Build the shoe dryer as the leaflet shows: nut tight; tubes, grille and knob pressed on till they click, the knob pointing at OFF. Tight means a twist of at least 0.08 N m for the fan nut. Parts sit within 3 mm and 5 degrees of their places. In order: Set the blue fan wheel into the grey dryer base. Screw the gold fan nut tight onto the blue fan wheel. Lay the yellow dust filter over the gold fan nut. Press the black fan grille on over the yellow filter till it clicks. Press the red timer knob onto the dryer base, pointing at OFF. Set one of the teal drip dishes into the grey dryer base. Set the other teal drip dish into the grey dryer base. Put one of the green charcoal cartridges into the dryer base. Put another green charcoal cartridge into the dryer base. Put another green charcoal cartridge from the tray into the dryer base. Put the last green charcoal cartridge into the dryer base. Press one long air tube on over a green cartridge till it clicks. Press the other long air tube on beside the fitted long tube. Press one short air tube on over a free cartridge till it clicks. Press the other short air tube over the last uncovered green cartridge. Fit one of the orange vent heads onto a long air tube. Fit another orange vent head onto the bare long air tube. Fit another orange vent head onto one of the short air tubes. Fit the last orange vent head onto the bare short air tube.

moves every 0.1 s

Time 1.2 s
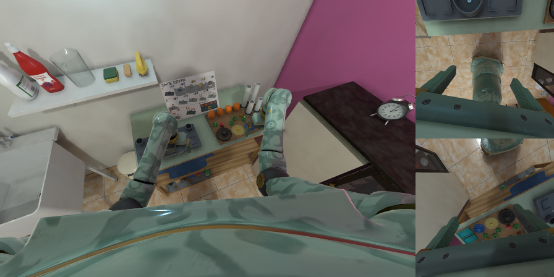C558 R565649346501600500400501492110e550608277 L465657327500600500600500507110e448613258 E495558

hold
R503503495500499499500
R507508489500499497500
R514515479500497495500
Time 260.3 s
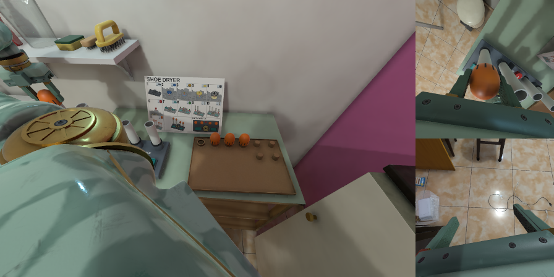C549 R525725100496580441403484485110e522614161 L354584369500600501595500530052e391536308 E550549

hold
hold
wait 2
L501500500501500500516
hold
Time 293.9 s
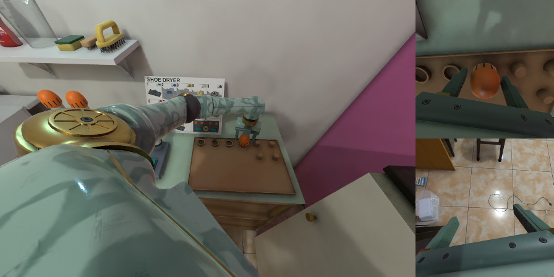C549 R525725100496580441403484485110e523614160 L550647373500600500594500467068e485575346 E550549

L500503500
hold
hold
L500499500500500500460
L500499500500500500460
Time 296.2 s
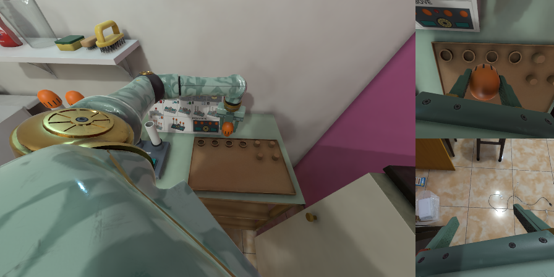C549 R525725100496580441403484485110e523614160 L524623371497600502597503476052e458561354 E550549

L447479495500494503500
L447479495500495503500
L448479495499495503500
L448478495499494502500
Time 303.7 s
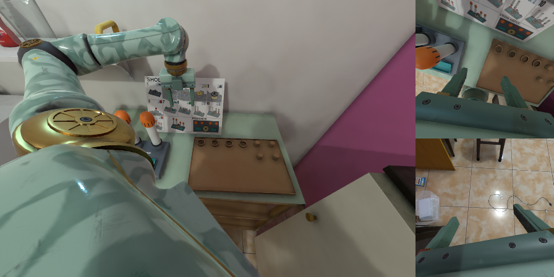C549 R525725100496580441403484485110e523614160 L478587369500600501600500506068e413538338 E550549

hold
hold
hold
hold
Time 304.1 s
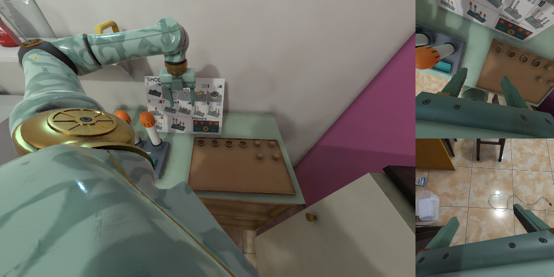C549 R525725100496580441403484485110e523614160 L478587369500600501600499506068e413538338 E550549

hold
hold
hold
hold
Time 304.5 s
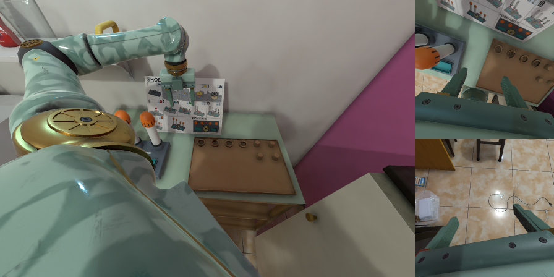C549 R525725100496580441403484485110e523614160 L478587369501600501600499506068e413538338 E550549

done
